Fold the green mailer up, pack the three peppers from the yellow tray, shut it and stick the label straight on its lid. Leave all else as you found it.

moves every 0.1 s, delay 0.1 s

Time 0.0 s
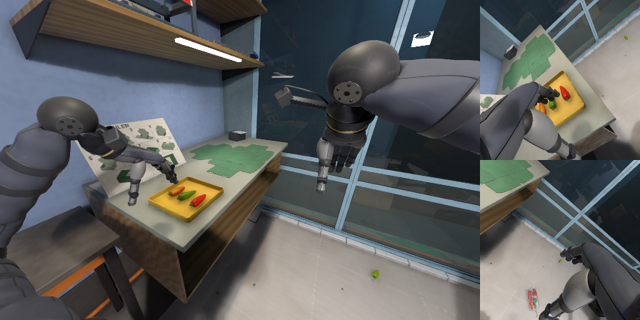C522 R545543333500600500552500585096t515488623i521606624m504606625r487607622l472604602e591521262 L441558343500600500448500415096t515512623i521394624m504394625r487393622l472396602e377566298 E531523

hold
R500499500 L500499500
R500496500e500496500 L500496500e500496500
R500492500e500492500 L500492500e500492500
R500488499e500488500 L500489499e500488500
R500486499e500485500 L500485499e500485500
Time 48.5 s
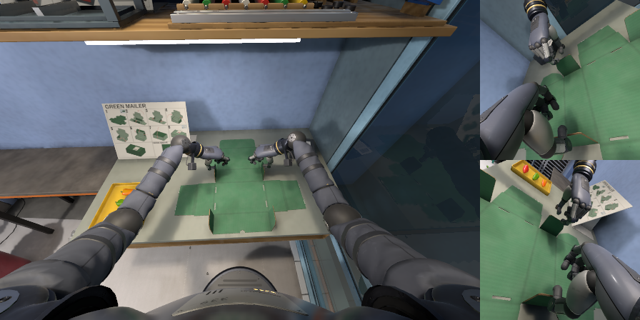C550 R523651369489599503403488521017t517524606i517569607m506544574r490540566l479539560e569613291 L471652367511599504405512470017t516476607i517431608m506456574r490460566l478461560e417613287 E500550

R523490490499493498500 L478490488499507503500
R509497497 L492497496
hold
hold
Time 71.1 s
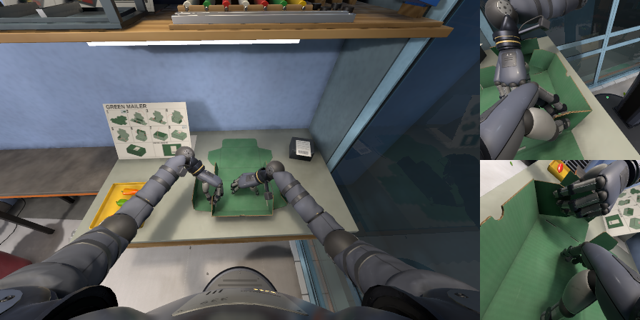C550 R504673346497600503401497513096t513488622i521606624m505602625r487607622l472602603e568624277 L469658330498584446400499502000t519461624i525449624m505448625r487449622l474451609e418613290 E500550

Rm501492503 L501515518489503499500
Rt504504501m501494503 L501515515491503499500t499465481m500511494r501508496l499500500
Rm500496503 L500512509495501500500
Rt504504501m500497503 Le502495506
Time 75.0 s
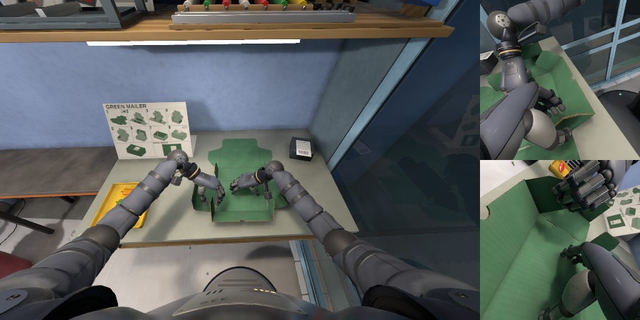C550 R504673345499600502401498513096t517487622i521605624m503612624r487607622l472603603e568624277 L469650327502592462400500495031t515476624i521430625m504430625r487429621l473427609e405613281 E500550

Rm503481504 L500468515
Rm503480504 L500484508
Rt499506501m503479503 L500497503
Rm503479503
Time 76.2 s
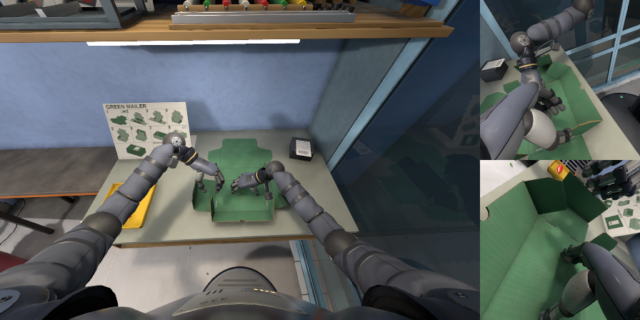C550 R503673345497600503401496513096t516488622i521605624m504600625r487607622l472603603e568624276 L469639331502592462400500495032t515477624i521430625m504429625r487429621l473427609e405610285 E500550

Rm501494503
R503516497497499496500t498505501m501496503
Rm501497502
Rm501499502
Rm501500502
Rm501502502
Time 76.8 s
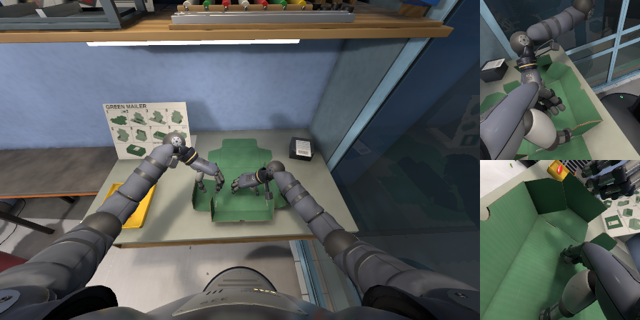C550 R504673345497600503401496513096t516489622i521605624m505599626r487607622l472603603e568624277 L468639331502592462400500495032t515477624i521430625m504429625r487429621l473427609e405610285 E500550

Rm501503502
Rm501504501
Rm500506501
Rm500507501
Rm500508501
Rm500509500
R501516497m500510500
Rm500511500
Rt498503500m500512500
Rm500513499
Rm500513499
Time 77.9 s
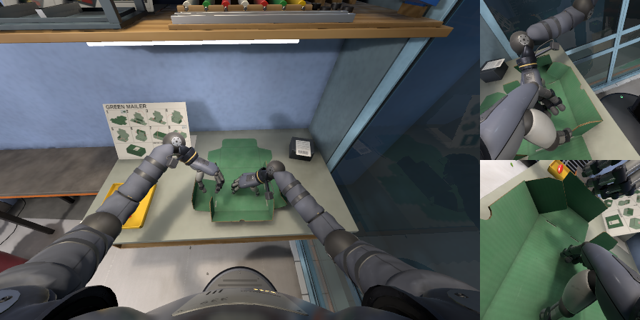C550 R504673345497600502401497513096t516492623i521605624m504602626r487607622l472603603e568624277 L468639331502592462400500495032t515477624i521430625m504429625r487429621l473427609e405610285 E500550

Rm500513499
Rm500508499
hold
Rm499504500
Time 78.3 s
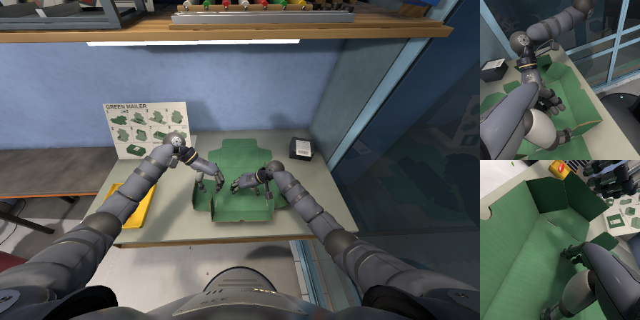C550 R504673345499600502401498513096t515490622i521605624m504613625r487607622l472603603e568624277 L468639331502592462400500495032t515477624i521430625m504429625r487429621l473427609e405610285 E500550

Rt499503501m499500501 L499502512503500500500
Rm499499501 L498504529508501500500
Rm500498501 L497504542511501499500
Rm500497501 L497505546512500498500
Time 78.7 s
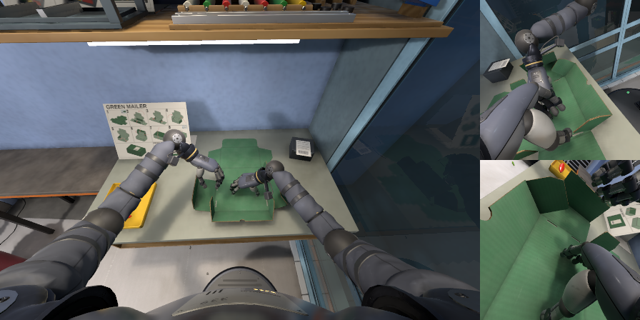C550 R504673345499600502401498513096t515490622i521605624m504612624r487607622l472603603e568624277 L468640339502595469400501496032t515477624i521430625m504429625r487429621l473427609e406609288 E500550

Rm500496502 L497505546512500499500
Rm500495502 L497505546512500499500
Rm500494502 L497504546513501499500
Rm500493502 L497505546513501499500
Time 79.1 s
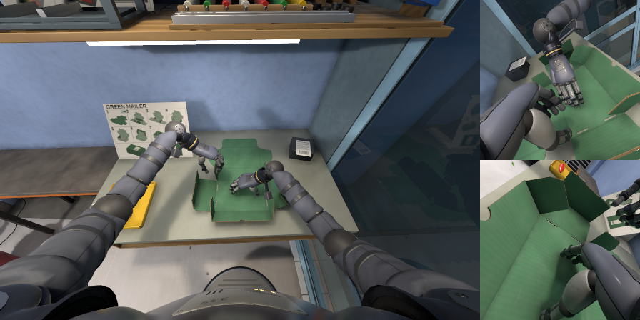C550 R504673345499600502401498513096t515489622i521605624m504612624r487607622l472603603e568624277 L467642361504599489400504497032t515477624i521430625m504429625r487429621l473427609e413604297 E500550

Rt500504501m500492502 L497505545513500499500
Rm500491503 L497505545513500499500
Rm500491503 L499516536510500499500
Rm500490503 L502536521
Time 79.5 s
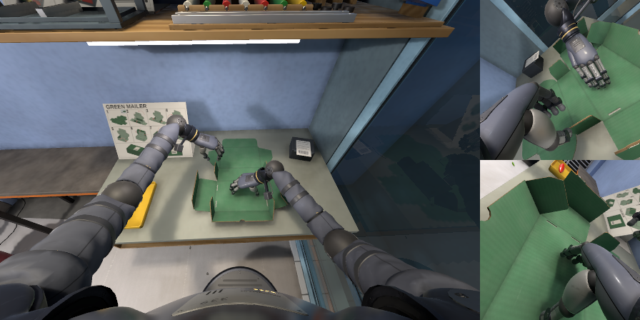C550 R503673345498600502401498513096t515488622i521605624m504611624r487607622l472603603e568624277 L466645379506600506400506498032t515477624i521430625m504429625r487429621l473427609e420598304 E500550

Rm500489503 L502545509
Rm500488503 L502536504
L502526503
Rm500487503 L502524503
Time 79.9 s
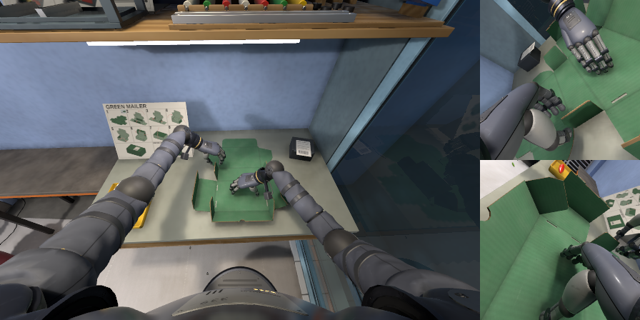C550 R503673345498600502401498513096t515488622i521605624m504610625r487607622l472603603e568624277 L467660381506600507400507498032t515477624i521430625m504429625r487429621l473427609e427598306 E500550

Rm500486503 L501519503
Rm500485503 L501510502
hold
Rm500484503
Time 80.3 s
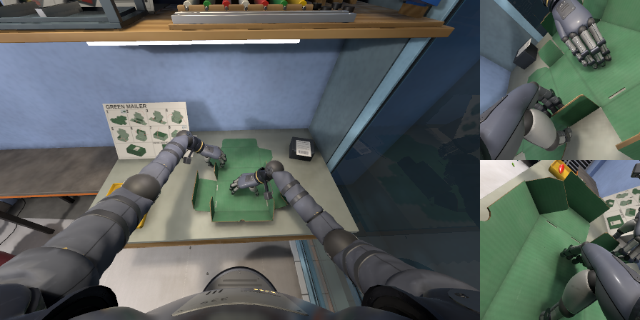C550 R503673345498600502401498512096t515488622i521605624m504610625r487607622l472603603e568624277 L467664381506600507400507498032t515477624i521430625m504429625r487429621l473427609e430598307 E500550

Rm500483503
hold
Rm500482503
Rm500481503 Lt500499500m500501500
Lt500495500i500505500m500505500r500505500l500505500
Rm500480503 Lm500505500
Lt500495500i500505500m500505500r500505500l500505500
Rm501479503 Lt500496500i500505500m500505500r500505500l500505500
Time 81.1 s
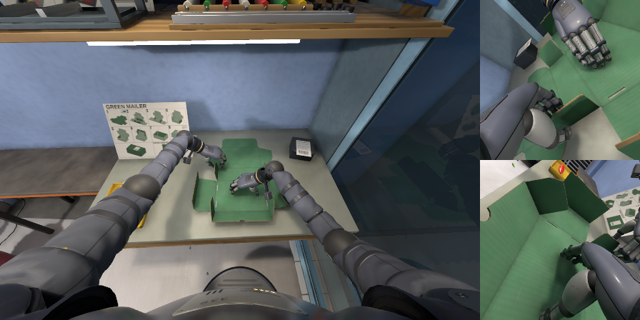C550 R503673345498600502401497512096t515487622i521605624m504609625r487607622l472603603e568624277 L467664381506600507400506498023t515472624i521435625m504434625r487434621l473431609e430598307 E500550

Lt500496500i500505500m500505500r500505500l500505500
Rm501478502 Lt500496500i500505500m500505500r500505500l500505500
Lt500496500i500505500m500506500r500505500l500505500
Rm501478502 Lt500496500i500505500m500506500r500505500l500505500
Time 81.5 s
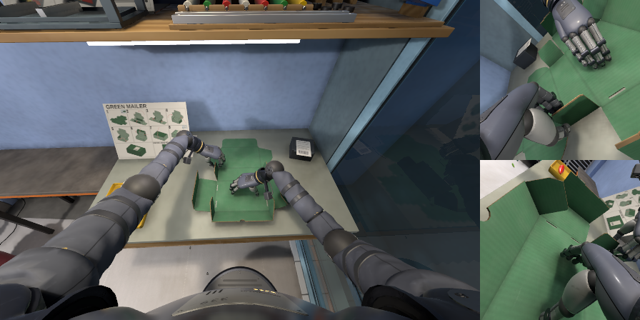C550 R503673345498600502401497512096t515487622i521605624m504608625r487607622l472603603e568624277 L467664381506600507400506498012t516468624i521440625m504440626r487440621l473437609e430598307 E500550

Rm500479503 Lt499496500i500505500m500506500r500505500l500505500
Lt499496500i500505500m500506500r500505500l500505500
Rm500482503 Lt500496500i500505500r500505500l500505500
Lm500501500
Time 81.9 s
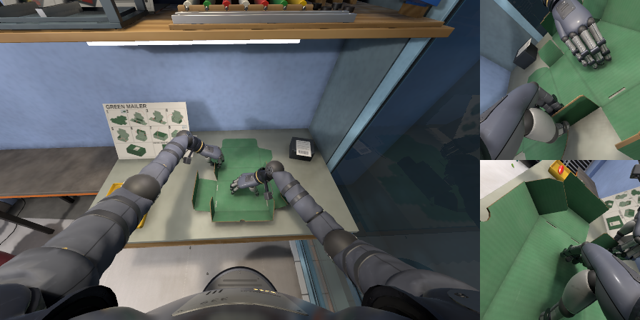C550 R503673345497600502401497512096t515487622i521605624m504603625r487607622l472603603e568624277 L467664381506600507400506498002t515464624i521446626m504447626r487445622l473443609e430598307 E500550

Rm500485502 Lt502486495i499507497m500504498r501506500l500506500
Rm500486502 Lt503472487i498513493m501508495
Rm500488502 Lt505464480i498518490m501511493
Rm499491503 Lt505467482
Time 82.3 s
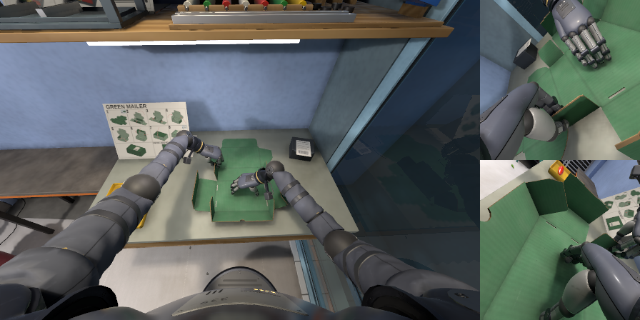C550 R503673345497600502401496512096t515488622i521605624m505600625r487607622l472603603e568624277 L467664381506600507400506498000t515460624i520448625m504447626r488452622l473450610e430598307 E500550

Rm499492503 L500498500503500500500i499521490m501514493
Rm499493503 L500494495508500500500
Rm499494503 L499491491512500501500
Rm499495502 L500490489512501501500
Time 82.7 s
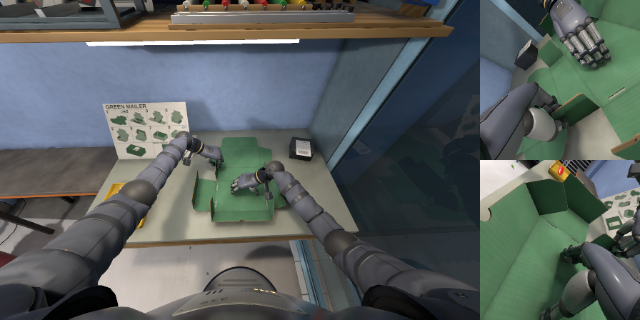C550 R503673345497600502401496512096t515489622i521605624m505601626r487607622l472603603e568624276 L467662380506599515400506499000t515459623i521447625m504447626r488453622l473451609e422605299 E500550

Rt500504501m498496502 L500491488512501501500e473517474
Rm498497502 L501493487512500501500e475514474
Rt501504501m498498502 L501493486512500501500
Rm498499502 L501494484511500502500
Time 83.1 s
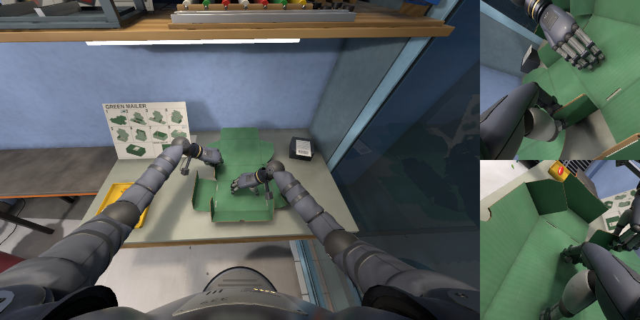C550 R503672345496600502401496512096t515489622i521605624m505601626r487607622l472603603e568624276 L467658375504594534400504500000t515459623i521447625m504447626r488453622l473451609e412612288 E500550

Rm497500502 L501496484511499502500
Rm497501502 L502498484511498503500
Rm497502501 L502500483511497503500
Rm497503501 L503502482511496503500
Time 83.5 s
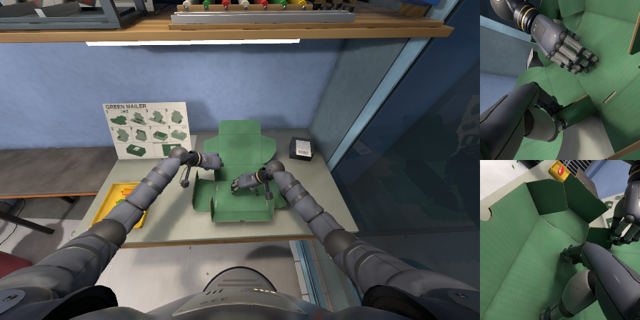C550 R503673345497600502401496512096t515489623i521605624m505602626r487607622l472603603e568624276 L468656369500586551400501499000t515459623i521448625m504448625r488453622l473451609e406616277 E500550

Rm497504501 L503504482511495504500
Rm496504501 L504507483511494504500
Rm496505501 L505509483510492504500
Rm496506500 L505511483510491503500
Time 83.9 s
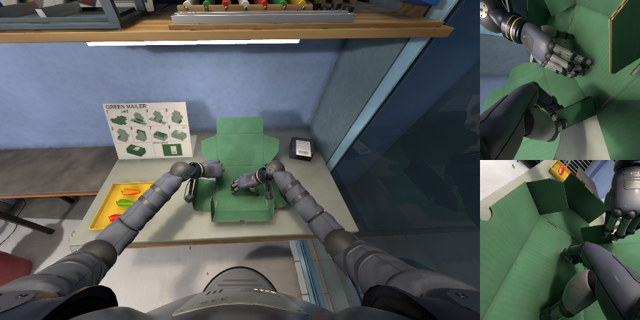C550 R504673345497600502401497512096t515490623i521605624m505602626r487607622l472603603e568624277 L469655363492574566400497491000t514459623i521448625m504448625r488453622l473451609e405622265 E500550

L506513484510489502500
Rm496507500 L506515485511487501500
L506515488509488501500
Rt502502500m496508500 L505514491506490500500
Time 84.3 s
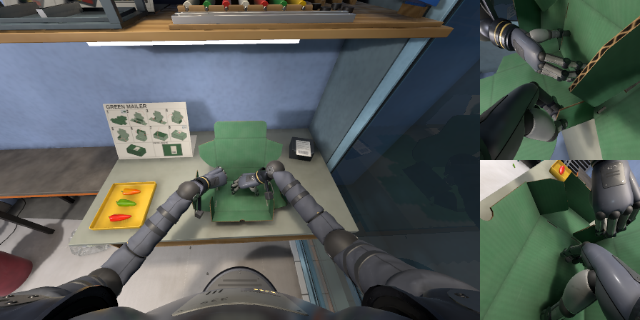C550 R504673345498600502401497512096t514491623i521605624m504603625r487607622l472603603e568624277 L471657357479561576403498474000t514459623i521448625m504448625r488453622l473451609e416630249 E500550

Rm497509500 L504514494504491499500
Rt503502500 L503514495504491499500
Rm497508500 L502513496502493500500e523506482
Rt503502501m498505501 L501511498500496500500e510503492
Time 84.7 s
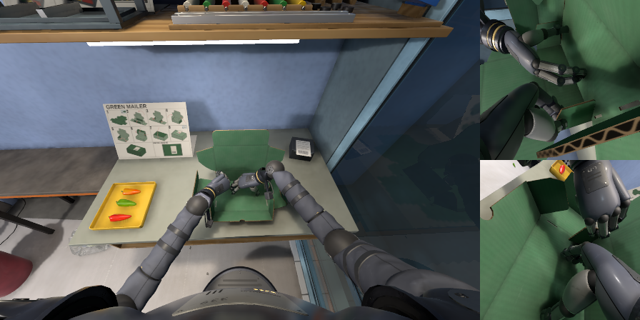C550 R504673345498600502401498512096t515491622i521605624m503609625r487607622l472603603e568624277 L473659354470553579407503463000t514459623i521448625m504448625r488453622l473451609e427634239 E500550

Le503501498
Rm500500501
Rm500498501
Rm501496501
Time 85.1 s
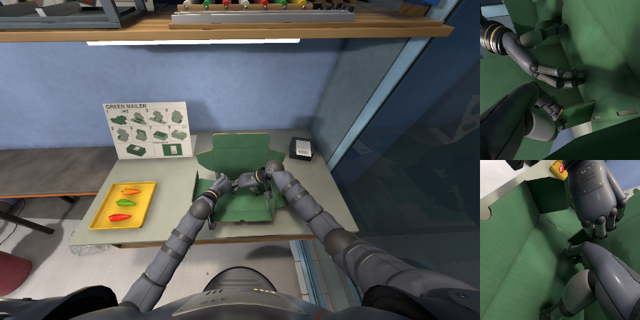C550 R504673345499600502401498512096t515489622i521605624m502614625r487607622l472603603e568624277 L473659354468552579408503461000t514459623i521448625m504448625r488453622l473451609e428634238 E500550

Rm501494502
Rm502492502
Rm502491502
Rm502490502
Rm503488503
Rt503504501m503487503
Rm503486503
Rm503484503
Rm503483503
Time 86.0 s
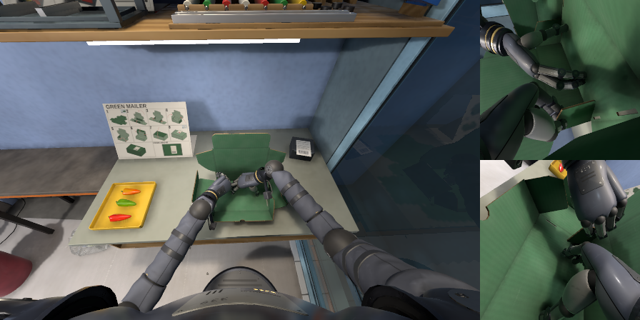C550 R503673345499600502401498513096t516488622i521605624m503612624r487607622l472603603e568624277 L473659353468552579408503461000t514459623i521448625m504448625r488453622l473451609e428634238 E500550

Rm503482503
Rm502482503
Rm502482503
Rm502483503
Rm502484503
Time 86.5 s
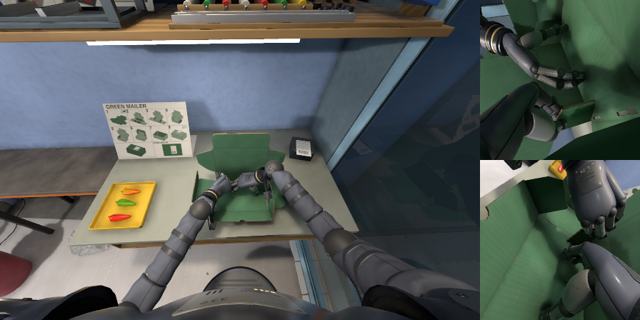C550 R503673345498600502401498513096t516488622i521605624m504606625r487607622l472603603e568624277 L473659354468552579408503461000t514459623i521448625m504448625r488453622l473451609e428634238 E500550

Lt507469483
hold
Rt502504501
Rm501489503
Rm501490503
R505511496497501497500t500515504i500489502m500489501r500494500l500495503
R507497497497504497500t499520503i500483502m500487500r500488500l500490505
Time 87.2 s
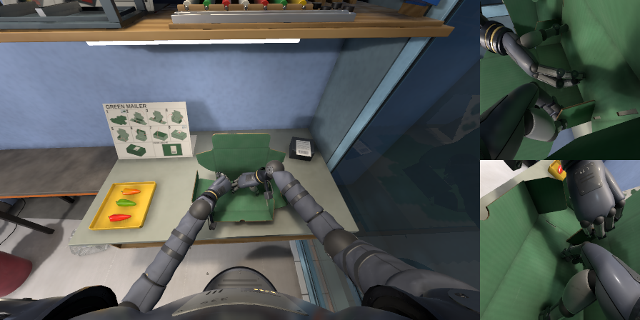C550 R503672345497600503401497513096t516488622i521605624m505603625r487607622l472603603e568624277 L473659354468552579408503461000t514459623i521448625m504448625r488453622l473451609e428634238 E500550

R508481499498506497500t500518502m500489500r500489500l500490505
R507467502499508498500i500490500m500490500r500489500l501489503
R506464501500509500500t499506499i500491500m500488500r500489500l501489502
R504472494500513502500t500508499i500491499m500488499r500489500l500487501
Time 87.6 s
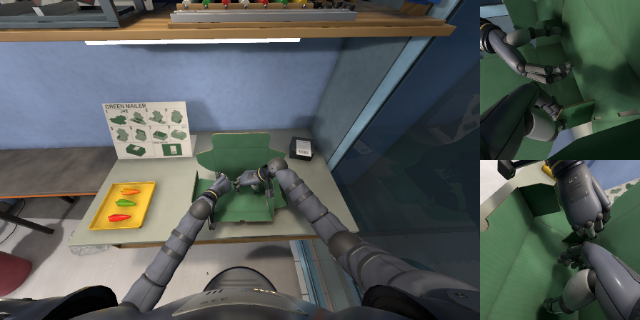C550 R506665344500600501402500521067t515507625i521588626m504591626r487593622l472591609e571623275 L473659353468552579408503461000t514459623i521448625m504448625r488453622l473451609e428634237 E500550

R504481488501516503500t500509500i500490500m500488500r500489500l500495500 L499509500497500500500
R503484485502517504500t500503500i500495500m500495500r500489500l500496500
R503484486502517504500t500503500i500496500m500496500r500495500l500497500
R503484486502517504500t500503500r500496500
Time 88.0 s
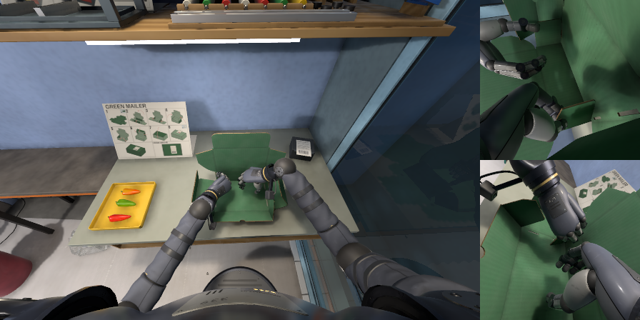C550 R508655340496600503409495541046t515516625i521576626m504577626r487579622l473580609e575626267 L473659353468552579408503461000t514459623i521448625m504448625r488453622l473451609e428634238 E500550

R503484486502517504500t500499500m500499500
R503485485502518504500t500504500i500496500m500498500 Lt508469484i498522489
R503488485503517504500t500505500m500496500r500497500l500497500
R503495483504516503500
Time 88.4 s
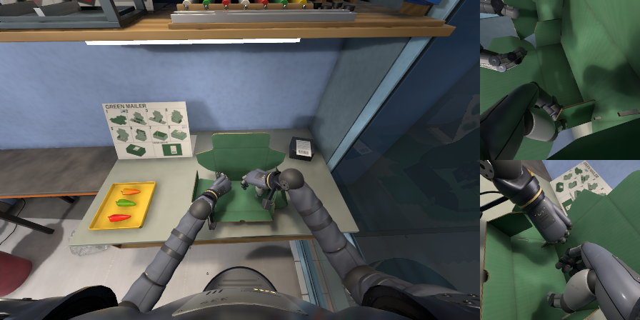C550 R509647333490599509426487566040t515518625i521573625m504574625r487575622l472577609e575631252 L473659353468552579408503461000t514459623i521448626m504448625r488453622l473451609e428634238 E500550

R502502481506515503500t500504500i500497500m500498500
R501505480507515503500t500501500i500500499
R502506480507515503500i500501500
R502506481507514503500i500501500e490498452
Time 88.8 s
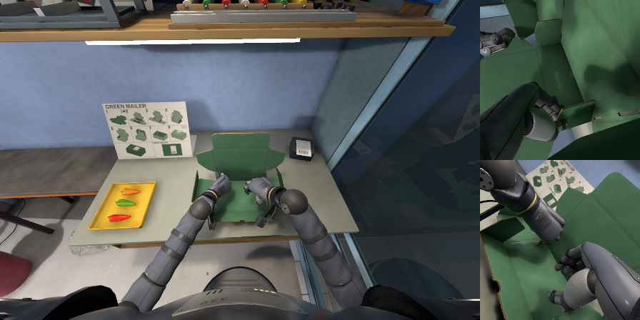C550 R510647325489597521444477579033t515522625i521570625m504571625r488572622l472574609e570633231 L473659353468552579408503461000t514460623i522448626m504448625r488453622l473451609e428634238 E500550

R502506481507514503500e493494455
R502505480507515503500e493492456
R502505480507515503500e489489456
R501505481507515502500e484487456
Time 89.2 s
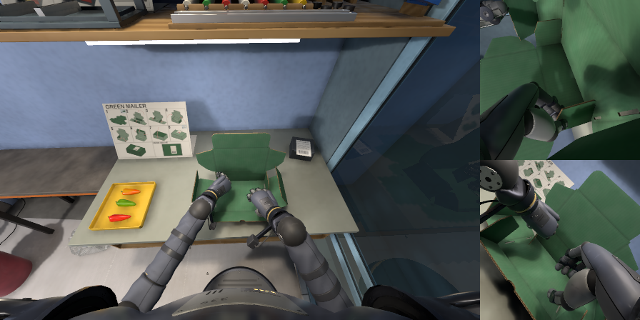C550 R511649316490594533463466586034t515522625i521571625m504571625r488572622l472574609e567629212 L473659353468552579408503461000t514460623i522448625m504448625r488453622l473451609e428634238 E500550

R501506481507515502500e479484456
R501506481507515503500e473481456
R502505481507515503500e467477456
R502505481507515502500e461473458
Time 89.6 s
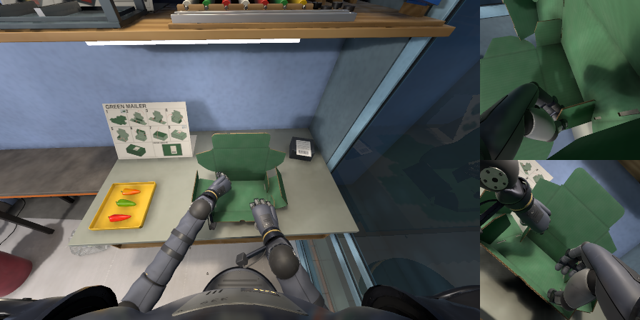C550 R512650309494590543482457588034t515522625i521571625m504571625r488572622l472574609e559624198 L473659353468552579408503461000t514460623i522448626m504448625r488453622l473451609e428634238 E500550

R501510485506512502500e463476468
R500522498503507501500e484494493
R500530511e506512516
R501525517e516518523
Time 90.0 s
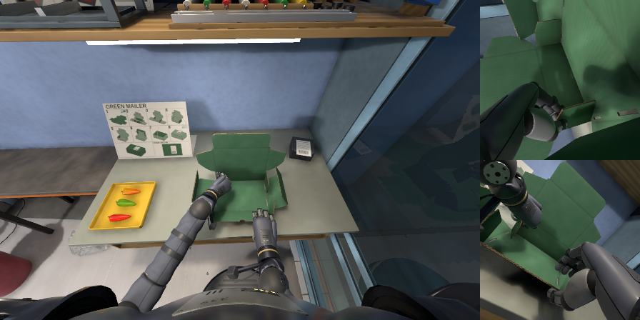C550 R513657304499586551499449586034t515522625i521571625m504571625r488572622l472574609e549618189 L473659353468552579408503461000t514460623i522448625m504448625r488453622l473451609e428634238 E500550

R501516515e517516522
R500511513e517514521
R499508512e515511519
R499505508e508506511
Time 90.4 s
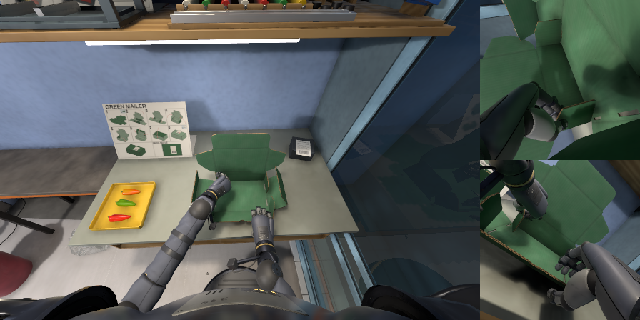C550 R513664310499586551499449586034t515522625i521571625m504571625r488572622l472574609e555624197 L473659353468552579408503461000t515460623i522448625m504448625r488453622l473451609e428634238 E500550

R500502503
hold
hold
Lt509469484i497521489
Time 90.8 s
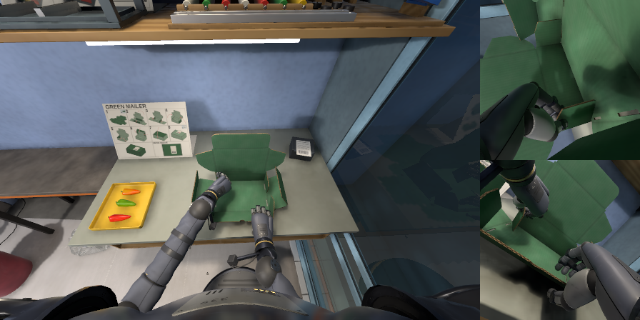C550 R513665311499586551499449586034t515522625i521571625m504571625r488572622l472574609e556624198 L473659353468552579408503461000t515460623i522448625m504448625r488453622l473451609e428634238 E500550

hold
R500501502
hold
hold
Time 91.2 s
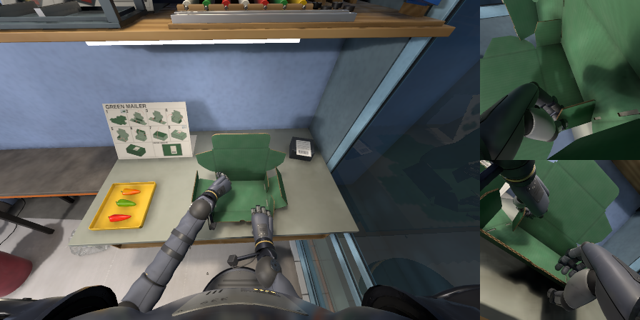C550 R512665311499586551499449586034t515522625i521571625m504571625r488572622l472574609e556624198 L473659353468552579408503461000t515460623i521448625m504448625r488453622l473451609e428634238 E500550

Rt500502500i500499500m500498500r500498500l500499500
Rt500506500i500496500m500495500r500494500l500496500
Ri500496500l500496500
Rt500505500i500496500m500495500r500494500l500495500
Rt500505500i500495500m500495500r500494500l500495500
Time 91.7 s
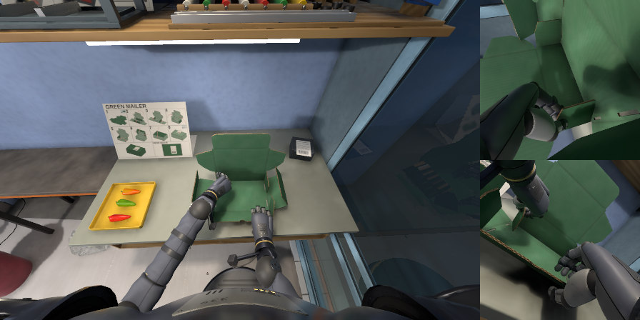C550 R513665311499586551499449586025t515527625i521567625m504567625r488567622l472570609e556624198 L473659353468552579408503461000t515460623i521448625m504448625r488453622l473451609e428634238 E500550

Rt500504500m500495500r500494500l500495500
Rt500504500i500495500m500495500r500494500l500494500
Rt499505500i500495500m500495500r500494500l500494500
Rt499505500i500495500m500495500r500494500l500494500
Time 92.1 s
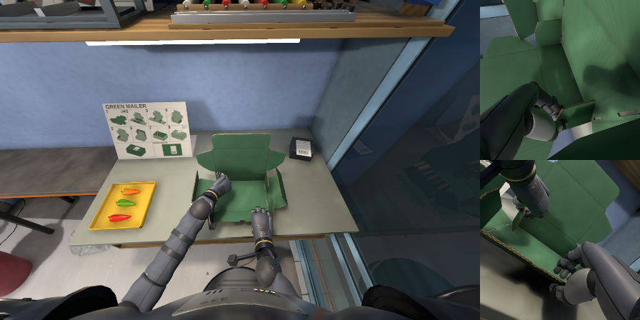C550 R513665311499586551499449586014t516532625i521562625m504561625r487559622l472563610e556624198 L473659353468552579408503461000t515460623i521448625m504448625r488453622l473451609e428634238 E500550

Rt500505500i500495500m500495500r500494499l500494500
Rt500505500i500495500m500495500r500495499l501494500
Rt500505500i500495500m500495500l501494500
Rt500501500i500495500m500497500r500499500
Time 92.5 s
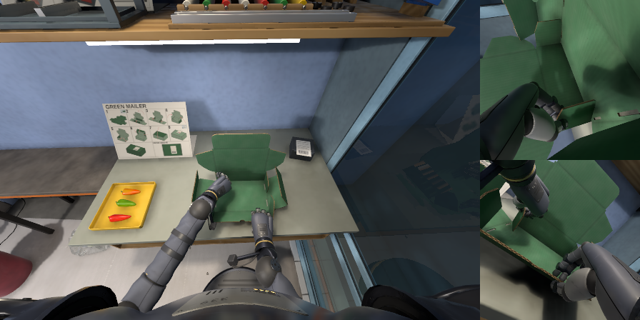C550 R512665311499586551499449586003t515537625i521556626m504555626r487553622l472556610e556624198 L473659353468552579408503461000t515460623i521448625m504448625r488453622l473451609e428634238 E500550

Rt501511496i500495498m500497498r500499499l500496500
Rt503526489i499489495m500494496r501497499
Rt505537480i498483491m500490494r501495498
Rt505536480i498481491m500489494
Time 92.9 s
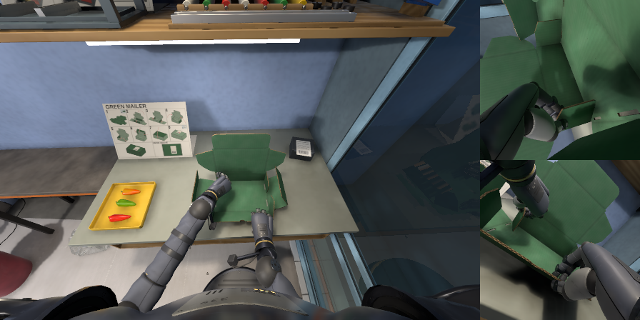C550 R512665311499586551499449586000t515540624i521554625m504554625r487553622l472551610e556624198 L473659353468552579408503461000t515460623i521448625m504448625r488453622l473451609e428634238 E500550

R499498504496500500500i496482491e506505509
R499494508491500500500e514510522
R499493511487500500500m502489495r501495498e518514532
R498493513486500500500e515514537
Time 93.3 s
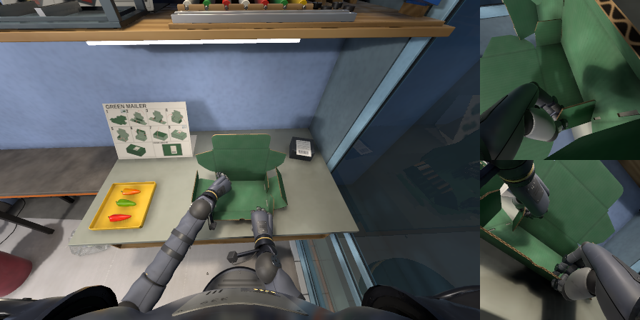C550 R512663313500590544498456590000t515541624i522553625m502553625r488552622l472551610e560628206 L473659353468552579408503461000t515460623i521448625m504448625r488453622l473451609e428634238 E500550

R498493513486500500500e511513540
R497494514486500500500e508511542
R497495515486500500500e505509543
R497496516486500501500t505535481l501499499e504507544
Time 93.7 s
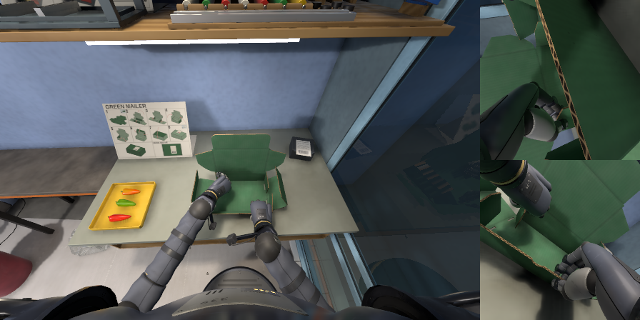C550 R512660317500597525498475597000t515541624i522553625m503553625r488552621l472551610e564632223 L473659353468552579408503461000t515460623i521448625m504448625r488453622l473451609e428634238 E500550

R496497516487501501500e502505544
R496498517487501500500e501502544
R496499518487501500500e500500544
R496500517487500500500e500498543 Li498522488m501512494
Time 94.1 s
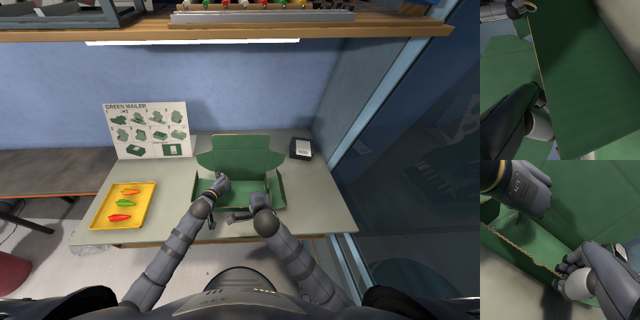C550 R511659322500600506498494600000t515541624i522552625m503553625r488552622l472552609e566634242 L473659354468552579408503461000t515460623i521448625m504448625r488453622l473451609e428634238 E500550

R496500513491500500500e499498530
Re498499513
Lm498514492
hold
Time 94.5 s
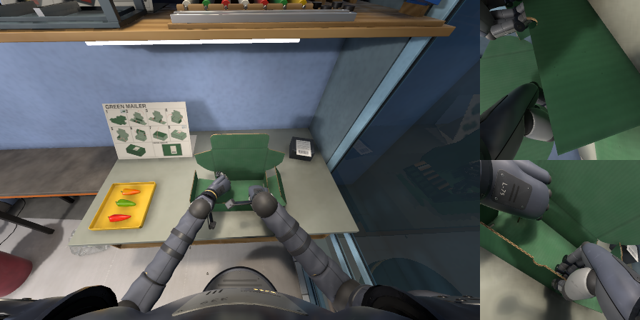C550 R511659325501600495497505600000t515540624i522552625m503553625r488552622l472552609e566633249 L472659354468552579408503461000t515460624i520448625m507448625r488453622l473451609e428634238 E500550

hold
Le494499503
Le483496509
Le476494514
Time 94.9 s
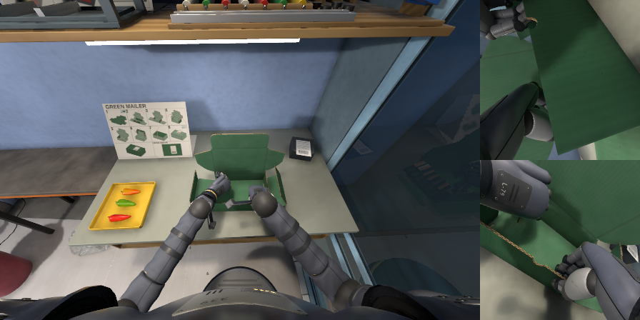C550 R511659325501600495497505600000t515540624i522552625m503553625r488552622l472552609e566633249 L472659354468552579408503461000t515460624i520448625m507448625r488453622l473451609e426633239 E500550

Le474493516
Le474492518
R497500504500501501500 Le475490519
L501509498500498501500e488495511
